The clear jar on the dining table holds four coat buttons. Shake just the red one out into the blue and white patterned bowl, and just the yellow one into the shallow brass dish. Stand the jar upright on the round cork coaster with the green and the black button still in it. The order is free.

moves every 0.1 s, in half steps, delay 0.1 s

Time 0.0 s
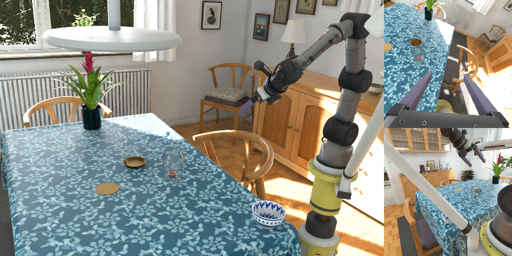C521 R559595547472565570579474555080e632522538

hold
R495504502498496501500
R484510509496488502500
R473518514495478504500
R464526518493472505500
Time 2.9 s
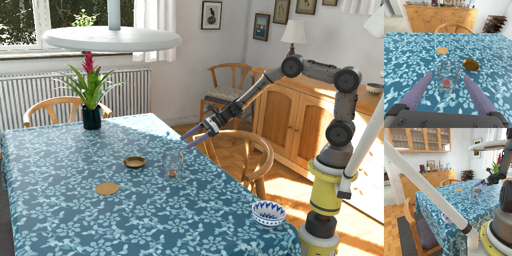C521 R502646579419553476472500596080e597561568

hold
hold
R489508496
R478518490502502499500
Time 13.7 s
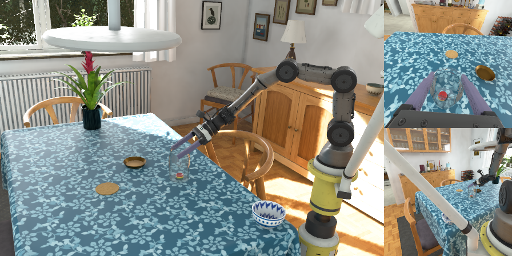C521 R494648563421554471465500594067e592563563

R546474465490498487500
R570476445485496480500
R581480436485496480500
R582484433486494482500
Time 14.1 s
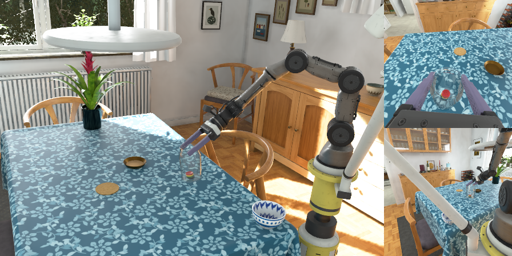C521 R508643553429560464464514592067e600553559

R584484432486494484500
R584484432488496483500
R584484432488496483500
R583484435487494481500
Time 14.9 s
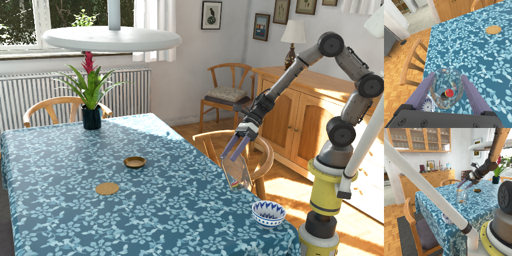C521 R544636524448568448465538585067e622537548

R585494434487496481500
R586500433487496481500
R586504433487494481500
R585506434489494481500
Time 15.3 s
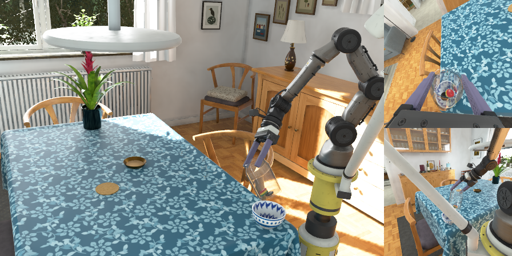C521 R563636510459570441468550580067e631534544

R584508432489494481500
R585510434487496480500
R580520438486496478500
R571532447487496475500
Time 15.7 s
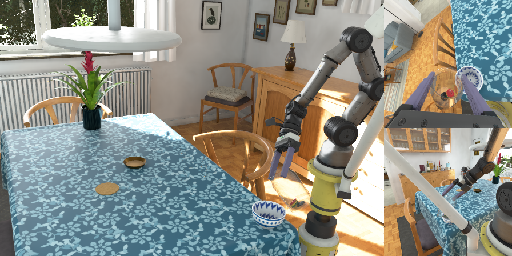C521 R581639496472569434474561575067e637534543

R548540466487496475500
R523540483488498479500
R507528495491498484500
R502512499492500486500
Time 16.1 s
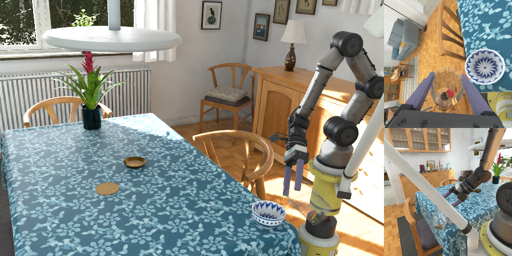C521 R588647491483567428483570569067e626538541

R500506500493500484500
R498506501494500485500
R498512501492500486500
R498516501492500486500
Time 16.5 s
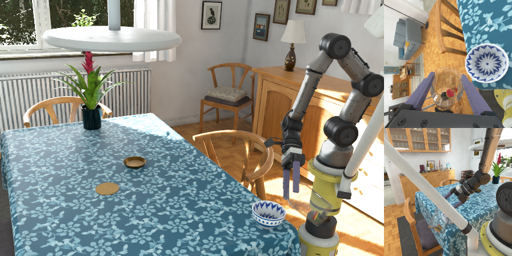C521 R587649491490564424490575565067e617540541

R498518501492500486500
R499516503492502486500
R499512503494502485500
R496508502494500485500
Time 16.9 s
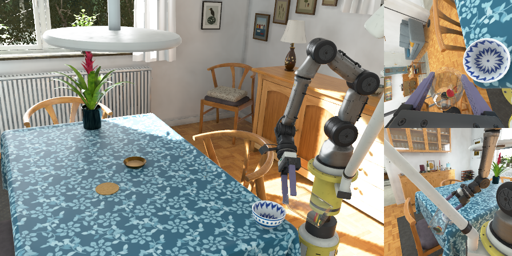C521 R587652491496561421499579561067e608544542

R496506502492500486500
R498504501492500486500
R498506501492500486500
R496506502492500486500
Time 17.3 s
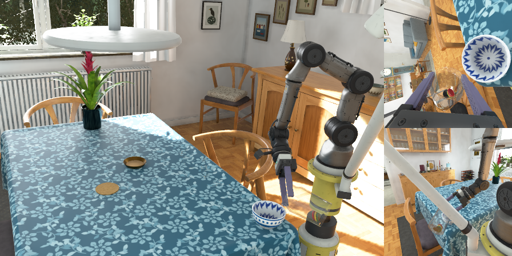C521 R586654492502556417507583556067e601548544

R497506503494500485500
R498504501494500485500
R500502500
R500500500497500497500
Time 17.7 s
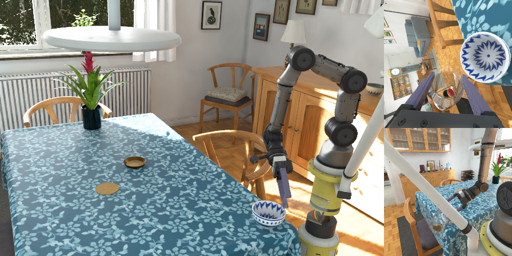C521 R586655492507552415514584553067e595551545

hold
R500498500499500498500
hold
hold
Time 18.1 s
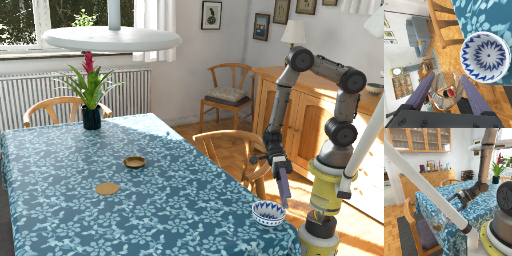C521 R586655492507552415514584552067e595551545

R498500501498500495500
R496500502495500489500
R495498502492500486500
R495498502491500484500
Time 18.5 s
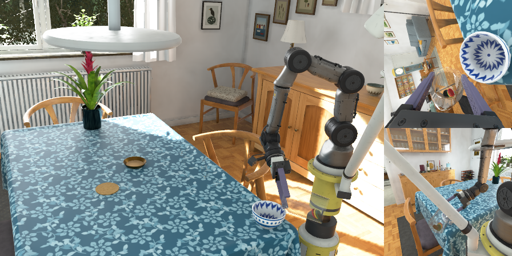C521 R585655492511549413519585550067e592553546

R495502504491500484500
R495504504491500484500
R493506503493500484500
R495506502493500484500
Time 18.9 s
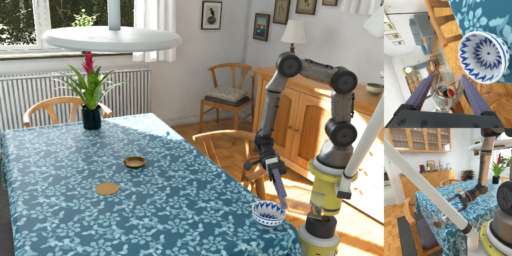C521 R584656493516542411529585545067e585558548

R495504502492500486500
R495502504493500488500
R496500502495502489500
R496498502496502491500
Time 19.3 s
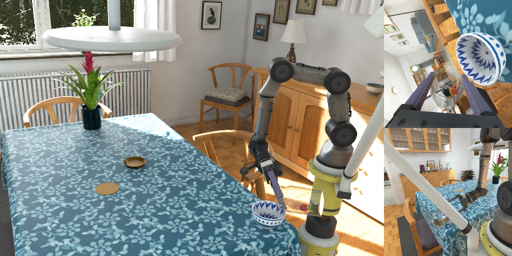C521 R583657494519536409537584541067e581562550

hold
hold
hold
hold
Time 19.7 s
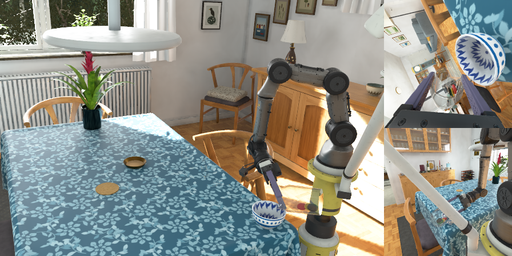C521 R582656494520535408538583540067e580563550

hold
R479492512494498492500
R464488518492498486500
R491496504
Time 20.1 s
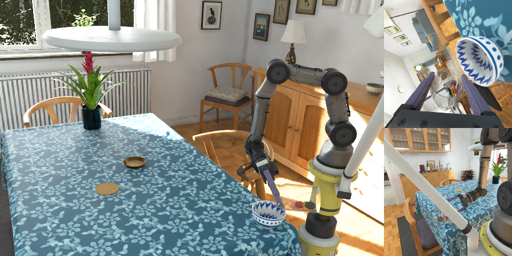C521 R579655496522531408542582538067e578564552

R523506488
R507500497
R479492512
R493498505
